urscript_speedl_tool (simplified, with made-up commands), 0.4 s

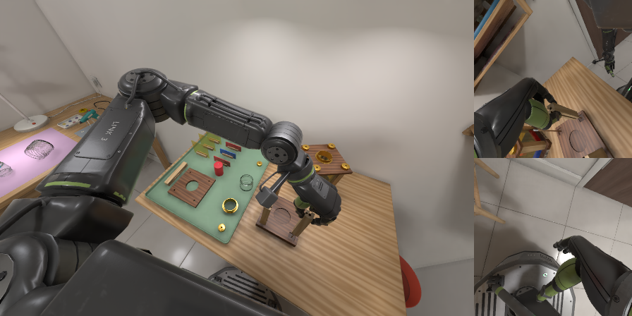R 267 979 -258, -37 77 52, 52 64 -57, 96, tips 15 -12 123, 21 106 124, 4 106 125, -13 107 122, -28 104 102. L 177 390 152, 7 100 2, -84 5 54, 6, tips 15 -31 124, 16 -59 126, 6 -45 63, -11 -43 56, -22 -42 51. Base. Head 19 48. Camera 1424, 0 74 67, 100 0 0

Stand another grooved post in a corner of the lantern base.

right: speedl(in_tool([0.000, 0.000, 0.000, 0.00, 0.00, 0.00]), a=5)
right: rq_move(0)
right: set_thumb([0.000, 0.000, 0.000])
right: set_index([0.000, 0.000, 0.000])
right: set_middle([0.000, 0.000, 0.000])
right: set_ring([0.000, 0.000, 0.000])
right: set_little([0.000, 0.000, 0.000])
left: speedl(in_tool([0.001, 0.001, 0.016, 0.00, 0.00, 0.00]), a=5)
left: rq_move(255)
left: set_thumb([0.000, 0.000, 0.000])
left: set_index([0.000, 0.000, 0.000])
left: set_middle([0.000, 0.000, 0.000])
left: set_ring([0.000, 0.000, 0.000])
left: set_little([0.000, 0.000, 0.000])
set_base([0.000, 0.000, 0.000])
set_head([0.00, 0.00])
